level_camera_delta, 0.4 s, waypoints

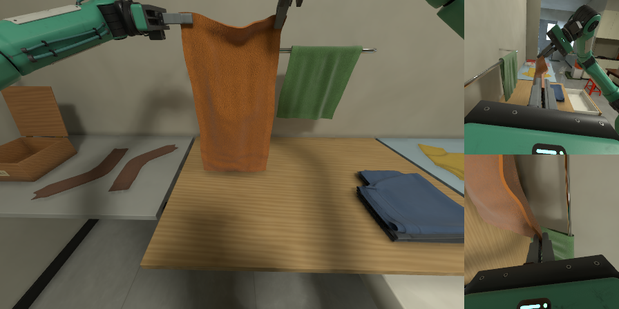R 124 -59 543, 0 71 71, 0 -71 71, 3. L -115 -63 543, 100 0 -1, -1 8 -100, 3. Base. Head 0 34. Camera 1269, 0 57 82, 100 0 0

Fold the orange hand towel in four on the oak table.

R500500500500500500501 L500500500500500500501 B500500500 E500500
